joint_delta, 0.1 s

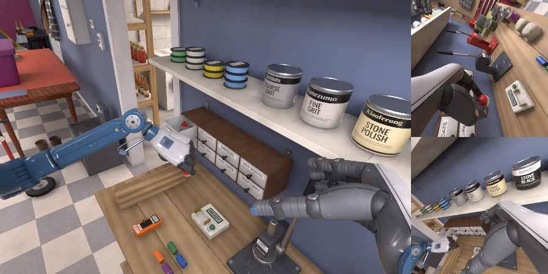R joints 48 36 -14 130 -107 82 -98, 611 -80 628, -6 87 -50, 100 5 -4, 136, tips 21 -15 175, 30 148 177, 6 149 178, -18 150 173, -40 147 146. L joints 15 52 -4 112 -100 66 115, 703 378 292, 52 1 -85, -20 97 -11, 13, tips 22 -42 176, 22 -90 178, 10 -64 89, -15 -61 79, -31 -60 72. Torso joints 596. Camera 312 -212 903, 53 65 -54, 79 -61 4

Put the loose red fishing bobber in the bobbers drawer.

L512520533502498496535487t501489497i502511497m500500500r500500500l501501501
